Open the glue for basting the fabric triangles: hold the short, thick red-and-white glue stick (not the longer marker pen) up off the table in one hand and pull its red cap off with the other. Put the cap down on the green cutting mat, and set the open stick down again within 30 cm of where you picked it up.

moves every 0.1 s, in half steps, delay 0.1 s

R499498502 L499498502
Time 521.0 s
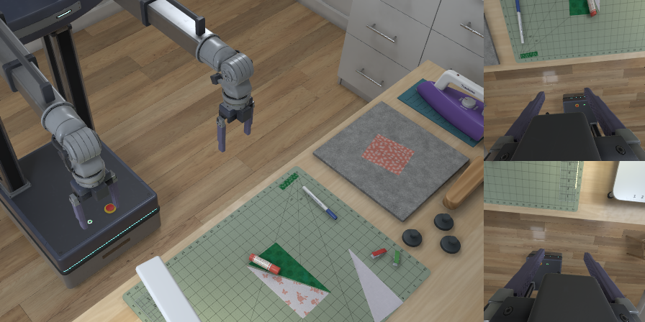C551 R427788442500600500427500432080e411725462 L506788503500600500427500432080e488725521

R515498501497498496500 L505498498496502498500
R540496501492496493494 L513496493492506493494
R572496502486494488500 L526496487486510488500
R597492502482492483490 L535492482480512482496
R611490501479492480500 L540490481476514480500
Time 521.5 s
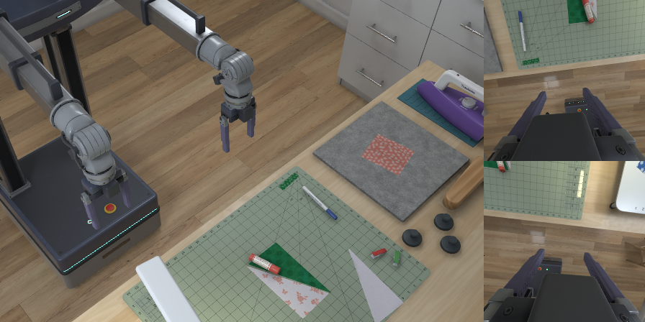C551 R436788442505600494429500430077e415725464 L509788501505600494424500435070e488725523

R615486501480492478493 L539486478476514480496
R613484502480490478500 L539482478476514482500
R613480502480490478497 L539478478474514481497
R611478501480490478500 L541476479473516483500
R611474501481492476496 L539472478475516484496
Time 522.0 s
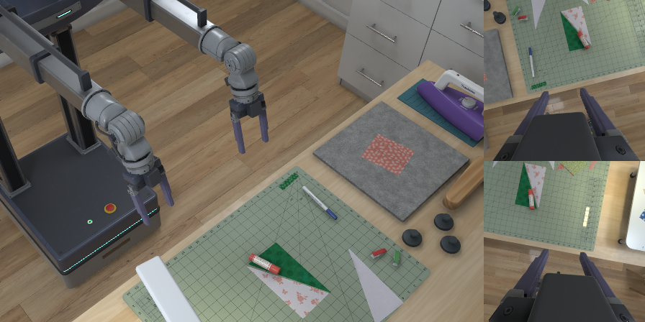C551 R464785442524595479434500425063e429725472 L519785495519594472417500445063e489725530

R611472501481492476500 L541470479475514484500
R611470501483490477496 L539466478474514486496
R611466501483490477500 L539462478472514485500
R609464500483490477496 L539460478471516486497
R608460502483492477500 L538458480473516487500
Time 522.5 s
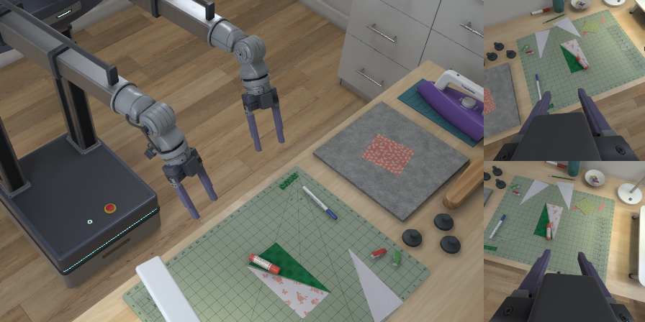C551 R492779442543585468440500420051e444725477 L529777490525583450410500456052e494725537

R606460503483492477500 L537456477472516489497
R598460503485492478500 L536456481473514490500
R583464502488492480497 L530460482478510490500
R565470501491494484500 L523466487481508492500
R546476500492496489500 L514474492487506495500
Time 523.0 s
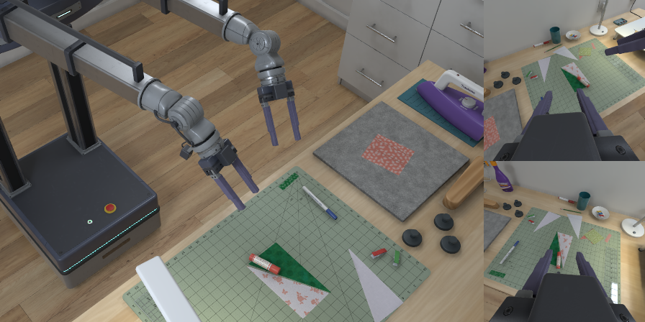C551 R516770442559571462446500416048e457725481 L538768485525568431406500466049e502725543

R525484500495498493500 L507482495492504498500
hold
hold
hold
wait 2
L496496503
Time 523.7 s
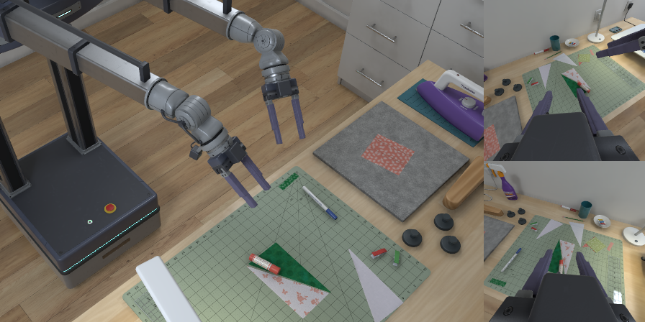C551 R521768442562568461447500415048e461725481 L540766484524564427405500469049e505725544

R495496502 L495496502498500499500
hold
hold
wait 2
R499502502 L497502501
R499510502e501514498 L497510501e502514501
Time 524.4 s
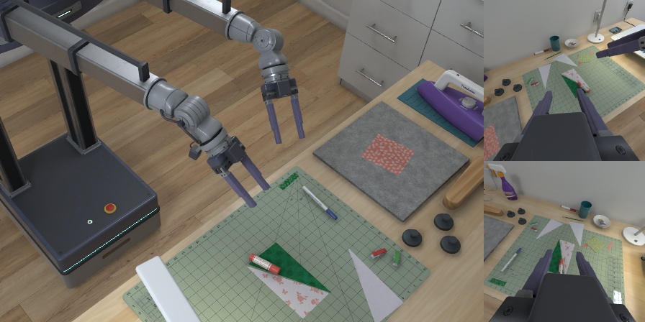C551 R520768442562568461447500415048e460725481 L540766484524564427405500469049e504725545

R499522502e501526498 L499522502e502526501
R497532501e499534497 L499532502e502534501
R497542501e501542498 L499542502e501542498
R497550501e502548496 L497552501e502548496
R497560501e506550494 L497560501e503550495
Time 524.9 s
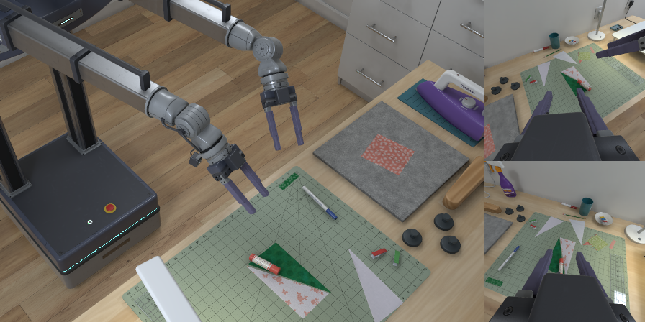C551 R520776442562568461447500415048e460732481 L540773484524564427405500469049e504732545

R497558501e505550496 L497558501e503550495
R498556499e504550497 L497556501e502550496
R497552501e501550498 L497552501e501550498
R499554502e501550498 L497554501e501550498
R499554502e501550498 L499554502e501550498
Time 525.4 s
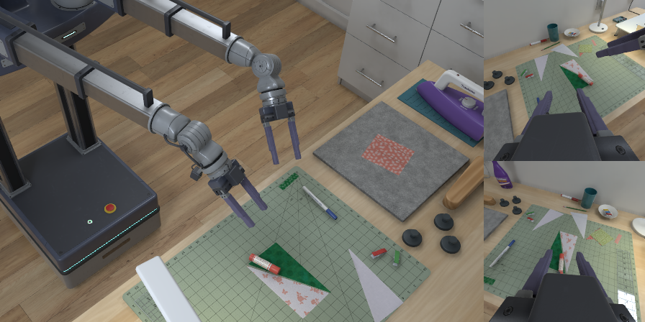C551 R520789442561569461447500415048e461744481 L539787484524565428405500469049e505744544

R499552502e501548498 L499554502e501548498
R497552501e500550500 L497552501e501550498
R497552501e500550500 L497552501e500550500
R497552501e501550498 L497552501e500550500
R497554501e501548498 L499554502e503548499
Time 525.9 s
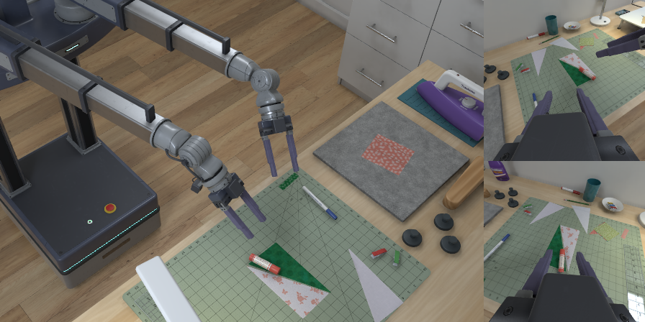C551 R520802442561569462447500415048e461757481 L539799484524565428405500469049e505757544

R497552501e501550498 L499552502e503550499
R499554502e501550498 L497554501e501550498
R499552502e501550498 L497554501e501550498
R499550502e501548498 L497552501e501548498
R497550501e500548500 L499550502e502548501
